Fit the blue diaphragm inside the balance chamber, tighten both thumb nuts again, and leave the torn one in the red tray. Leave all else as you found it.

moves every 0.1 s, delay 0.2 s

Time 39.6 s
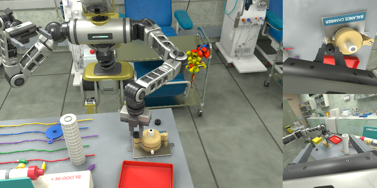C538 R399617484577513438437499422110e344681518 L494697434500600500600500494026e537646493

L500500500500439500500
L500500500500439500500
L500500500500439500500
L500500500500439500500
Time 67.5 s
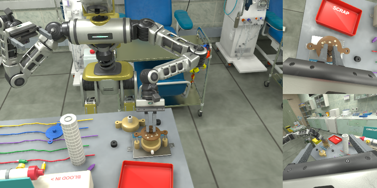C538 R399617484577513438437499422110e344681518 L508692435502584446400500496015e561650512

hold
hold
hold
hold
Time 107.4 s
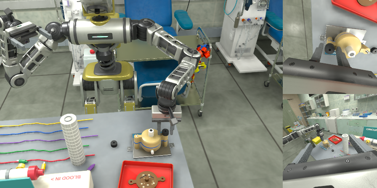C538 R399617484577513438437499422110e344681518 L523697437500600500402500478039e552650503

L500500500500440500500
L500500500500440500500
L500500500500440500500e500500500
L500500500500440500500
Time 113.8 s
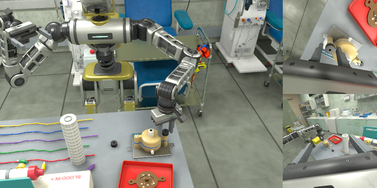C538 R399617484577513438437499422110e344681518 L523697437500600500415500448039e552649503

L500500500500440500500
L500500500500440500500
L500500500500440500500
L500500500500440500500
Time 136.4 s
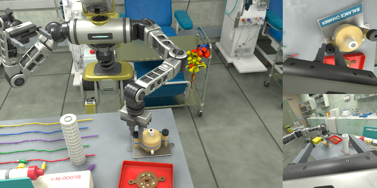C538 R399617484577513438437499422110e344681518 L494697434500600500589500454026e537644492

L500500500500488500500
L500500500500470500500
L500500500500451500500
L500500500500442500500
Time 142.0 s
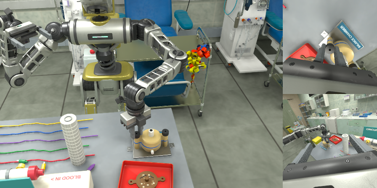C538 R399617484577513438437499422110e344681518 L494697434500600500587500550026e537645492

L500501500500556500500
L500501500500536500500
hold
hold
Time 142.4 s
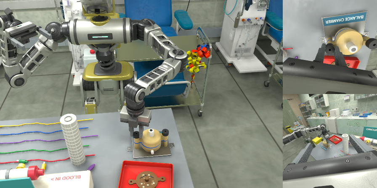C538 R399617484577513438437499422110e344681518 L494697434500600500594500466026e537645492

hold
L500501500500496500513
L500501500500489500500
L500500500500469500500
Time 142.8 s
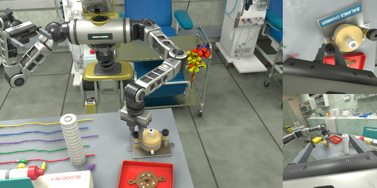C538 R399617484577513438437499422110e344681518 L494697434500600500589500455026e537644492

L500499500499450500500
L500500500499442500500
L500500500500440500500
L500500500500440501500
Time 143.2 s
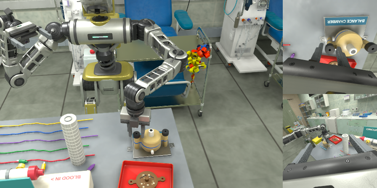C538 R399617484577513438437499422110e344681518 L494697434500600500600500506039e537645493

L500500500500440500500
L500500500500439500500
L499500500500439500500
L500500500500440500500
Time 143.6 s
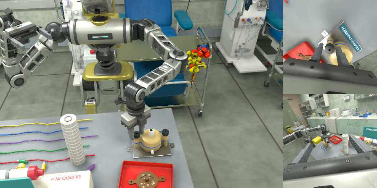C538 R399617484577513438437499422110e344681518 L494697434500600500567500574039e537646493

L500500500500440500500
L500500500500440500500
L500500500500440500500
L500500500500439500500
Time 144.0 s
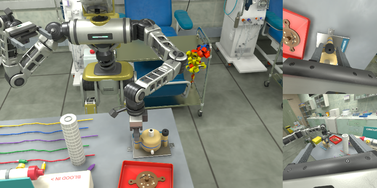C538 R399617484577513438437499422110e344681518 L494697434500600500473500596039e536647492

L500500500499439500500
L500500500499440500500
L501500500500440500500
L500500500500440500500
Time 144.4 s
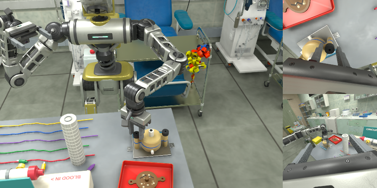C538 R399617484577513438437499422110e344681518 L494697434500600500413500550039e536648493

L500500500500440500500
L500500500500440500500
L500500500500443500461
L500500500500464500500
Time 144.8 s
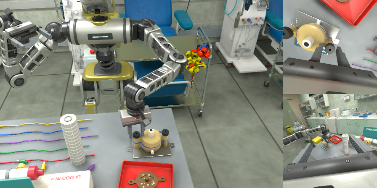C538 R399617484577513438437499422110e344681518 L494697434500600500411500454039e536649493

L500500500500487500500
L500500500500498500500
L500500500500504500500
L500500500500523500500
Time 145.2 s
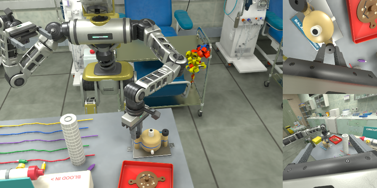C538 R399617484577513438437499422110e344681518 L494697434500600500439500421026e536650493

L500500500500544500500
L500500500500555500500
L500500500500557500500
L500500500500557500500
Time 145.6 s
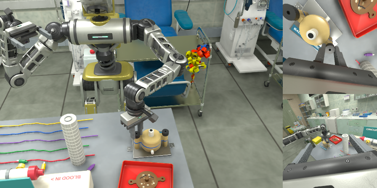C538 R399617484577513438437499422110e344681518 L494697434500600500416500445026e536649493

L500500500500557500500
L500500500500557500500
L500500500500557500500
L500500500500556500500
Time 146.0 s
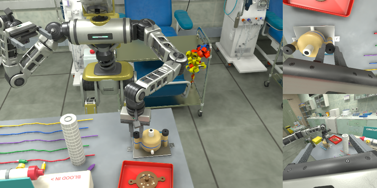C538 R399617484577513438437499422110e344681518 L494697434500600500403500526026e536648493

L500500500500556500500
L500500500500557500500
L500500500500557500500
L500500500500557500500
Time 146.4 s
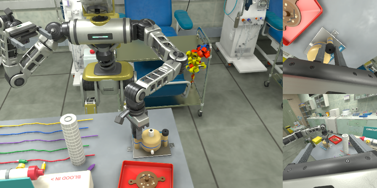C538 R399617484577513438437499422110e344681518 L494697434500600500454500589026e537647493

L500500500500558500500
L500500500500558500500
L500500501500554500500
L499500501500536500500
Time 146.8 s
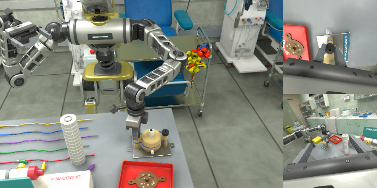C538 R399617484577513438437499422110e344681518 L494697434500600500544500590026e537646492

hold
L500500500
hold
L500500500500505500500
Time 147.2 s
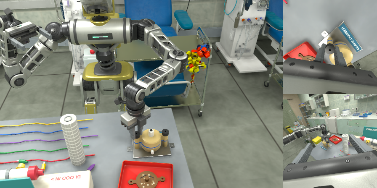C538 R399617484577513438437499422110e344681518 L494697434500600500576500565026e537645492

L500500500500523500500
L500500500500538500500
L500500500500529500500
L500500500500513500500
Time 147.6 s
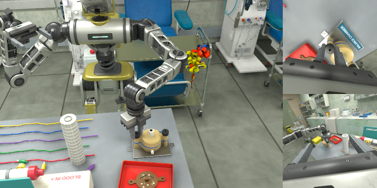C538 R399617484577513438437499422110e344681518 L494697434500600500588500548026e537645492

hold
hold
L500500500499502500519
hold
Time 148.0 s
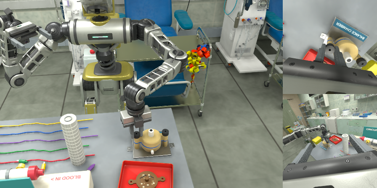C538 R399617484577513438437499422110e344681518 L494697434500600500594500533025e537645492

L500500500500502500500
hold
hold
hold
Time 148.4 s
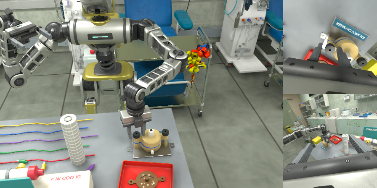C538 R399617484577513438437499422110e344681518 L494697434500600500595500531044e537645492

L500490500
L500478501499498500500
L500461503496491501500
L501450506492482502540
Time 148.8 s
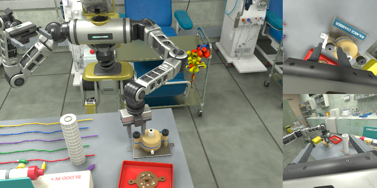C538 R399617484577513438437499422110e344681518 L494693434500600499595500532044e537643492

L502452514486468505540
L503464523481457508540
L504479532480453513513
L504491536480455516500
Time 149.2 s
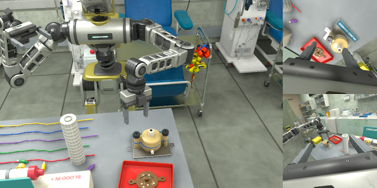C538 R399617484577513438437499422110e344681518 L495674440498598479572516567086e548637499

L503498530485465515500
L501500520490476512500
L500500509495487507500
hold
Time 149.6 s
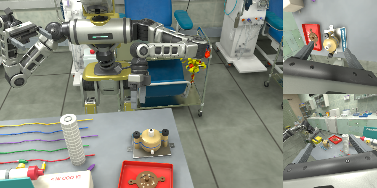C538 R399617484577513438437499422110e344681518 L496671452496589455524545586090e560639510

L499500500
hold
hold
hold
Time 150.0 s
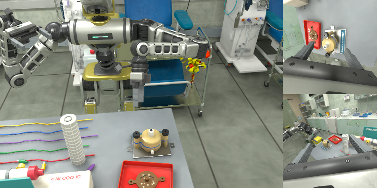C538 R399617484577513438437499422110e344681518 L496671453496588453520547586090e561640511

hold
hold
hold
hold
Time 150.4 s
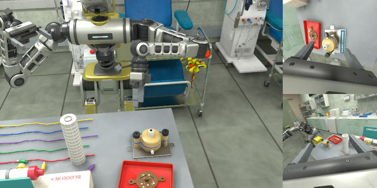C538 R399617484577513438437499422110e344681518 L496672453496588453520546586090e561640511

hold
hold
hold
hold
